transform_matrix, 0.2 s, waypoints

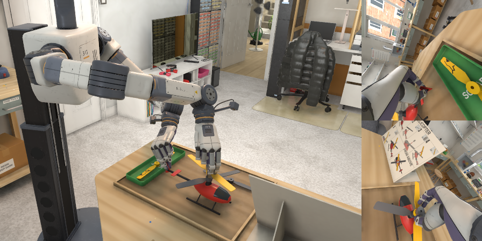R 638 -296 963, 0 -1 -100, 30 -95 1, 29, tips 15 25 124, 24 69 125, 6 69 126, -10 41 62, -22 40 56. L 483 -215 894, 38 -31 -87, 48 87 -10, 0, tips 16 -40 124, 17 -52 126, 6 -45 62, -10 -44 56, -22 -42 51. Base. Camera 669 -1157 1521, -14 90 -42, 99 16 3
right matrix: 0.953 0.303 0.001 0.638 0.303 -0.953 -0.009 -0.296 -0.002 0.008 -1.000 0.963; gripper: 0.029; thumb: 0.015 0.025 0.124; index: 0.024 0.069 0.125; middle: 0.006 0.069 0.126; ring: -0.010 0.041 0.062; little: -0.022 0.040 0.056
left matrix: -0.790 0.478 0.384 0.483 0.375 0.872 -0.314 -0.215 -0.485 -0.104 -0.868 0.894; gripper: 0.000; thumb: 0.016 -0.040 0.124; index: 0.017 -0.052 0.126; middle: 0.006 -0.045 0.062; ring: -0.010 -0.044 0.056; little: -0.022 -0.042 0.051
base: 0.000 0.000 0.000

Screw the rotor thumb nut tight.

right matrix: 0.693 0.721 0.005 0.638 0.721 -0.693 -0.007 -0.295 -0.002 0.008 -1.000 0.964; middle: 0.006 0.068 0.125; ring: -0.010 0.041 0.064; little: -0.022 0.040 0.058
left matrix: -0.790 0.478 0.384 0.483 0.375 0.872 -0.314 -0.216 -0.485 -0.104 -0.868 0.894; thumb: 0.017 -0.051 0.120; index: 0.018 -0.041 0.121; middle: 0.006 -0.045 0.063
